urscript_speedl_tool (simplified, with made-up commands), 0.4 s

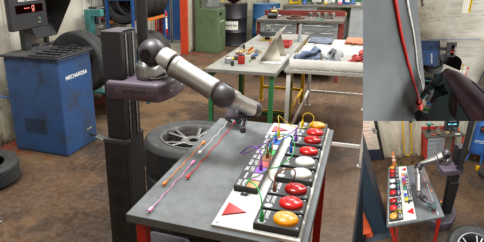R 253 752 2140, 20 63 75, -92 -14 37, 12, tips 12 28 124, 15 66 125, 7 44 74, -10 40 66, -21 39 60. Base. Camera 764, -1 33 94, 100 2 0

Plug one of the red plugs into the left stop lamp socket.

speedl(in_tool([0.013, -0.003, 0.009, 0.00, 0.00, 0.00]), a=5)
rq_move(244)
set_thumb([-0.005, 0.012, 0.000])
set_index([0.002, -0.018, 0.001])
set_middle([0.000, 0.000, 0.000])
set_ring([0.000, 0.000, 0.000])
set_little([0.000, 0.000, 0.000])
set_base([0.000, 0.000, 0.000])
